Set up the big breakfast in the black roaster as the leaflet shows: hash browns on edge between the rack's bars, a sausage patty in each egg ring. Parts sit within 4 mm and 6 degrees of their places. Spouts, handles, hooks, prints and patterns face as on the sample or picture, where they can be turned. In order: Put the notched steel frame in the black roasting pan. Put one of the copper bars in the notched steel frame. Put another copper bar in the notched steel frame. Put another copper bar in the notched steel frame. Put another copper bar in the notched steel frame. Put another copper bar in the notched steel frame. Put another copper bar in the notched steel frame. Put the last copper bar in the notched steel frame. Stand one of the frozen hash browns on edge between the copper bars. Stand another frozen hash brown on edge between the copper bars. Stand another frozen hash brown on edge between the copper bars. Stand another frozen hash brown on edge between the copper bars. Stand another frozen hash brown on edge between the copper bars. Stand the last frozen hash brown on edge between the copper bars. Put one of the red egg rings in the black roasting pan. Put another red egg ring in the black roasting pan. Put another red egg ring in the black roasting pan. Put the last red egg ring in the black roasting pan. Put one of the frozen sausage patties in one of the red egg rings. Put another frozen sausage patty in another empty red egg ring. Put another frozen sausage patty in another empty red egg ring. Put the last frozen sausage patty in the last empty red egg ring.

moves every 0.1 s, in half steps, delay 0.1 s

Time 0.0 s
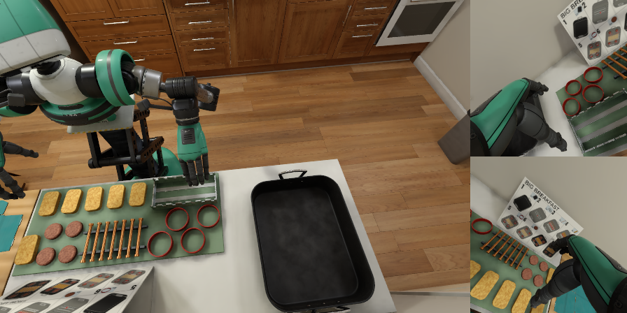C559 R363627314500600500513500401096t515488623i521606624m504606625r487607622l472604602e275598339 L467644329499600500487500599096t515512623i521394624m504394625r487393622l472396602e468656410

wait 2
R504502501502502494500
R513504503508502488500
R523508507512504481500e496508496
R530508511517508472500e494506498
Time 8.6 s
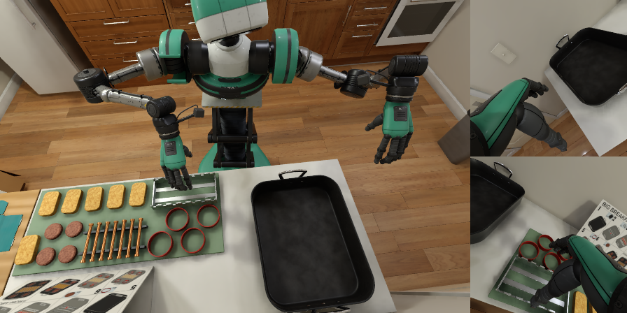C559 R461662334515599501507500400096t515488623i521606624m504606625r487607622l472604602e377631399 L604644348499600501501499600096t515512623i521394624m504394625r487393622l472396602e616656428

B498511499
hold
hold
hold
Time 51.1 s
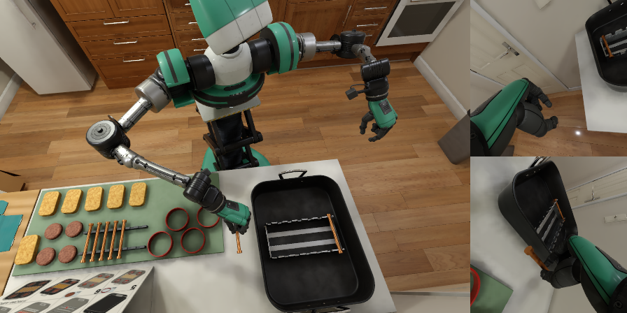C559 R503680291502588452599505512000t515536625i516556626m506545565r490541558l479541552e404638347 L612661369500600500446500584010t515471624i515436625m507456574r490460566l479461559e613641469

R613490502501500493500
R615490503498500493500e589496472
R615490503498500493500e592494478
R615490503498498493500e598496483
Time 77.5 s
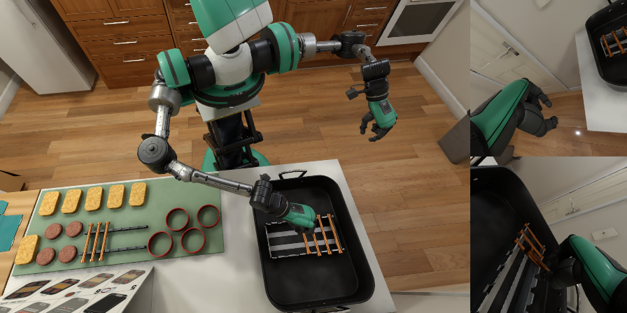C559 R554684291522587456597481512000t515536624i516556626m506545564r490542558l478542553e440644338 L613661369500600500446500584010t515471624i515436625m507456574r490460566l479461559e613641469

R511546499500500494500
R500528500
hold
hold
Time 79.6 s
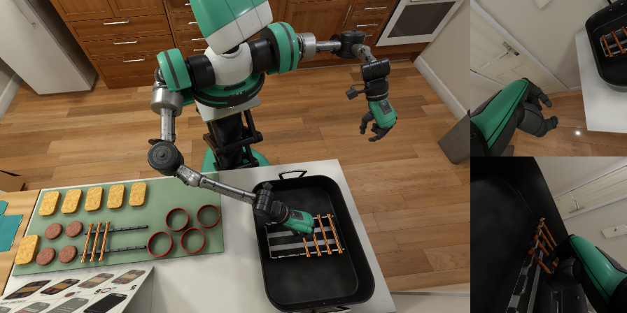C559 R556699291524586455597479511006t515531624i516560626m506545564r490542558l478542553e444653339 L612661369500600500446500584010t515471624i515436625m507456574r490460566l479461559e613641469

Rm500497505r500499506l500500503
Rm500498505l500500503
Rm500500503r500499504
Rm500500502r500500502
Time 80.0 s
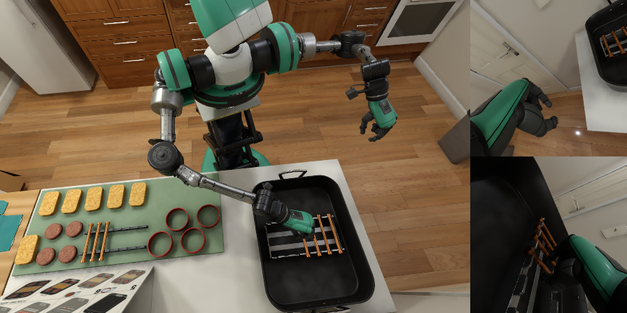C559 R556699291524586455597479511006t515532624i515562626m507542570r490541564l478540557e444653339 L612661369500600500446500584010t515471624i515436625m507456574r490460566l479461559e613641469

Ri500499500m500500502r500500502l501500501
Rm500500502
Rm500500502
R500492500m500501502l500499501e500490497
R500478500
R499460499
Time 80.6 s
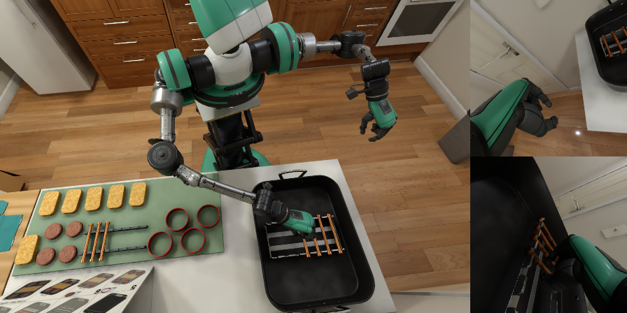C559 R556698291524586455597479511006t515532624i515562626m507543573r490541566l478540559e444652339 L612661369500600500446500584010t515471624i515436625m507456574r490460566l479461559e613641469

R496446499
R484434500
R467424501499500501500
R442428499500500503500
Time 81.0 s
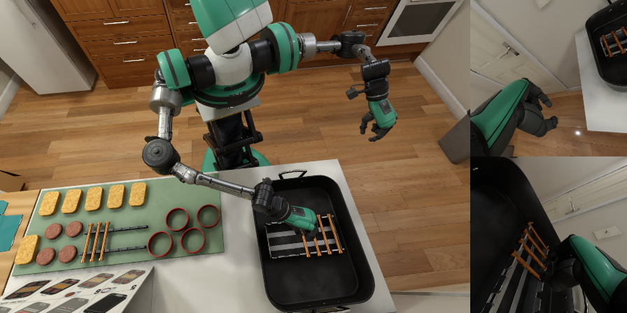C559 R554687291524586455597479511006t515532624i515562626m507543574r490540566l478539559e442648338 L613661369500600500446500584010t515471624i515436625m507456574r490460566l479461559e613642469

R419440498499500504500e429468501
R399462496500500506500e414474509
R388480497500500506500
R382496497500500508500
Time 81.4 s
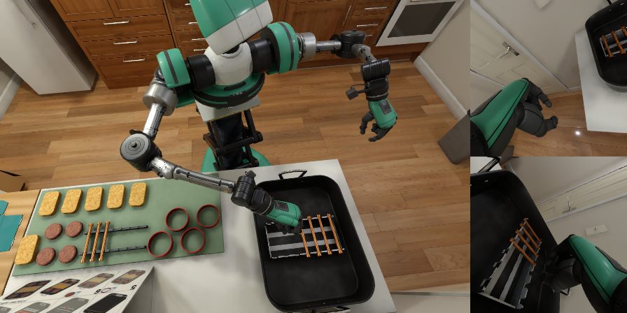C559 R538676290521586455598481511006t515532624i515562626m507543574r490540566l478539559e428642338 L612661369500600500446500584010t515471624i515436625m507456574r490460566l479461559e613641469

R381510499500500508500
R382514497500500508500
R381518499502500510500
R381516499501500511500
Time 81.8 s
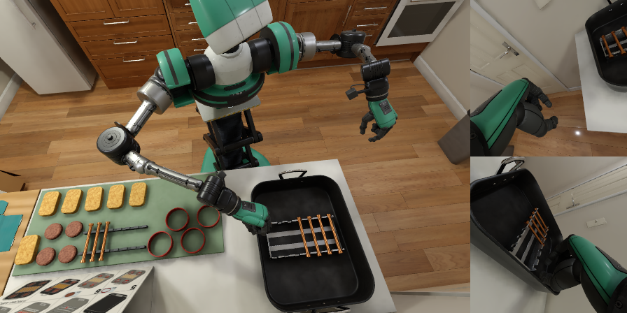C559 R514677290517587454598486511006t515532624i515562626m507543574r490540566l478539559e409642344 L612661369500600500446500584010t515471624i515436625m507456574r490460566l479461559e613641469

R381518499499500510500e426490547
R382518497499500510500
R382516497500500508500
R382516497500498508500
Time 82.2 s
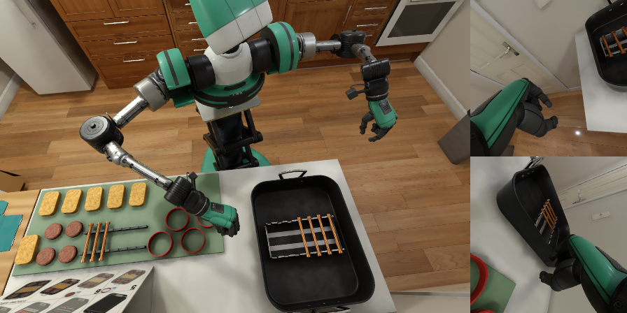C559 R490681289511588453599493511006t515532624i515562626m507543574r490540566l478539559e394640354 L612661369500600500446500584010t515471624i515436625m507456574r490460566l479461559e613641469

R382516497500500508500
R382516497499500510500
R384514498499500510500
R384514498499500510500
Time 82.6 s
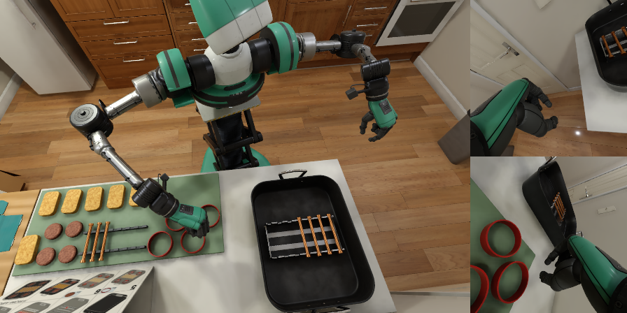C559 R466684288507588452599499511006t515532624i515562626m507543574r490540566l478539559e382639365 L612661369500600500446500584010t515471624i515436625m507456574r490460566l479461559e613641469

R384516498502500510500
R384516496500500508500
R384516496500500508500
R382516497499500510500
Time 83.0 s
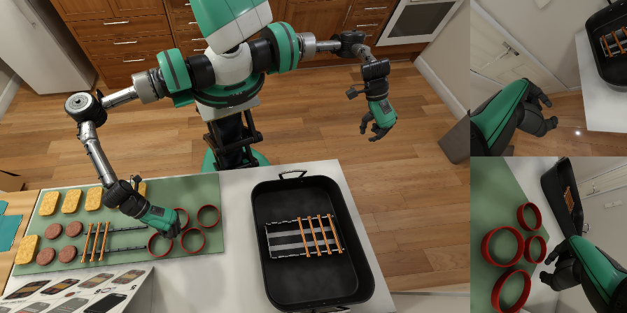C559 R442687288501588452599505511006t515532624i515562626m507543574r490540566l478539559e376637375 L612661369500600500446500584010t515471624i515436625m507456574r490460566l479461559e613641469

R382514497499500510500
R382514497499500510500
R382514497500500508500e489498525
R384516498500500508500e491502519
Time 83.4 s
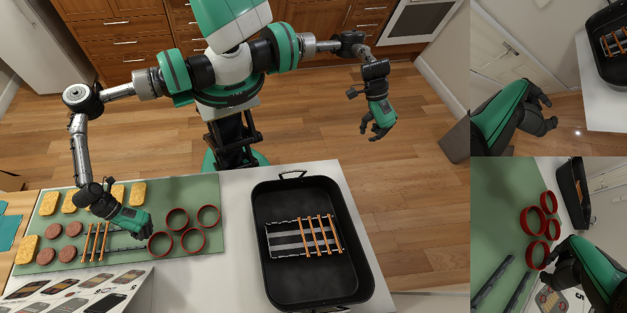C559 R418690287496587451599511512006t515532624i515562626m507543574r490540566l478539559e372634383 L612661369500600500446500584010t515471624i515436625m507456574r490460566l479461559e613641469

R385516497500500508500
R388514497499500510500
R394516499499500510500
R411512498
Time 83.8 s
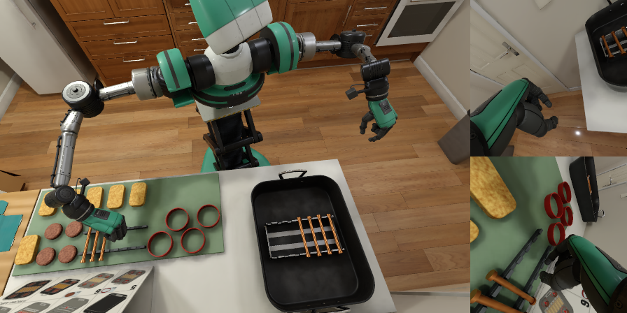C559 R395693286491587451598517512006t515532624i515562626m507543574r490540566l478539559e371634386 L612661369500600500446500584010t515471624i515436625m507456574r490460566l479461559e613641469

R435508498499500504500
R462504498
R483502498500500503500
hold
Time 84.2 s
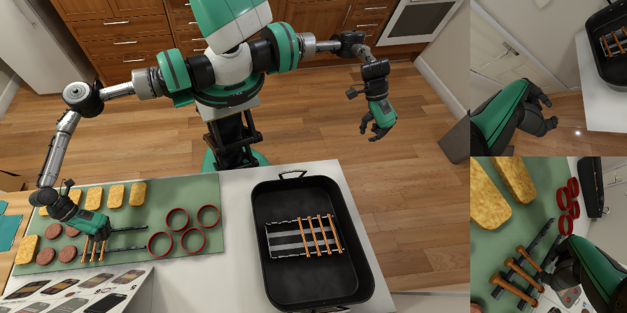C559 R383695286489586450597519512006t515532624i515562626m507543574r490540566l478539559e371634385 L612661369500600500446500584010t515471624i515436625m507456574r490460566l479461559e613641469

hold
R501498501
hold
R501504501
R503510500
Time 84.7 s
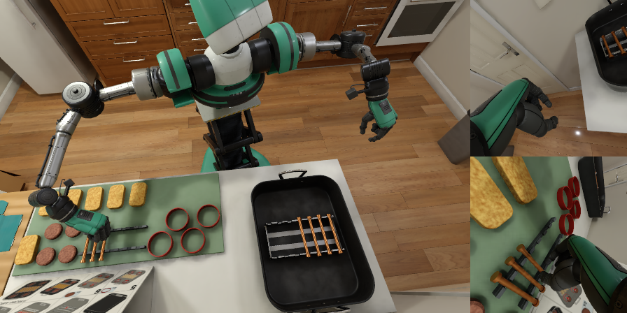C559 R383695286489586451597520512006t515532624i515562626m507543574r490540566l478539559e371634385 L612661369500600500446500584010t515471624i515436625m507456574r490460566l479461559e613641469

R503518500
R500522500499502501500
R500522500
R500518500
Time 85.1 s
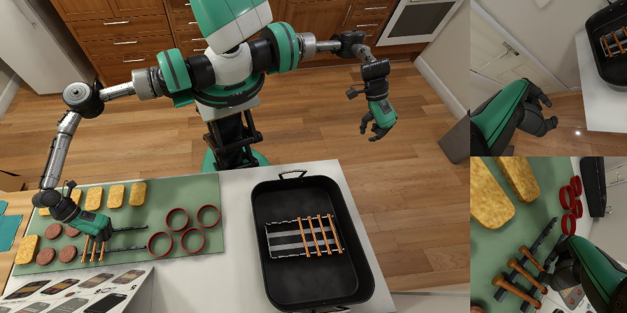C559 R383698286488586451597520511006t515532624i515562626m507543574r490540566l478539559e371635385 L612661369500600500446500584010t515471624i515436625m507456574r490460566l479461559e613641469

R500516500
R499514501
hold
hold
